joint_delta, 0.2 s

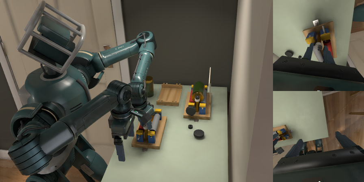R joints 133 51 -108 117 -60 93 -118, 363 -201 270, 0 -1 -100, 0 -100 1, 110. L joints 106 30 -108 125 90 -84 -27, 349 114 101, 10 17 -98, -87 50 0, 33. Torso joints 381. Base. Camera 635 -919 957, -25 81 -53, 97 23 -9

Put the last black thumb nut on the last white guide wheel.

L514509515493526487495500 B500500500
